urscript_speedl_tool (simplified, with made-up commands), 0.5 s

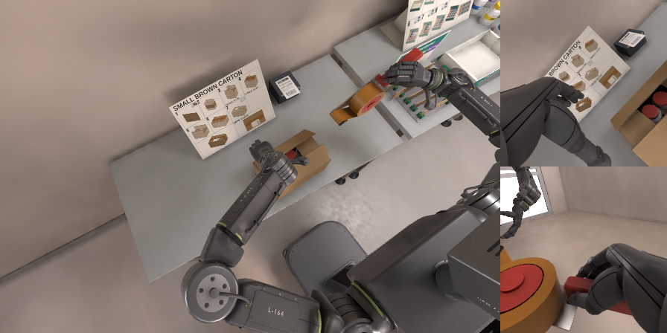R 390 660 503, -90 35 27, -42 -86 -28, 16, tips 12 22 104, 19 50 105, 4 51 105, -9 52 102, -23 52 92. L 1 718 268, 0 100 0, 40 0 -92, 81, tips 13 11 103, 18 -87 105, 3 -89 105, -11 -90 102, -23 -88 86. Base. Camera 1061, -7 95 32, 100 8 0

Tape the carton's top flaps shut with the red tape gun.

right: speedl(in_tool([0.032, -0.079, 0.032, 0.00, 0.00, 0.00]), a=5)
right: rq_move(252)
right: set_thumb([0.000, 0.000, 0.000])
right: set_index([0.000, 0.000, 0.000])
right: set_middle([0.000, 0.000, 0.000])
right: set_ring([0.000, 0.000, 0.000])
right: set_little([0.000, 0.000, 0.000])
left: speedl(in_tool([0.001, 0.000, 0.091, 0.00, 0.00, 0.00]), a=5)
left: rq_move(0)
left: set_thumb([0.000, 0.000, 0.000])
left: set_index([0.000, 0.000, 0.000])
left: set_middle([0.000, 0.000, 0.000])
left: set_ring([0.000, 0.000, 0.000])
left: set_little([0.000, 0.000, 0.000])
set_base([0.000, 0.000, 0.000])
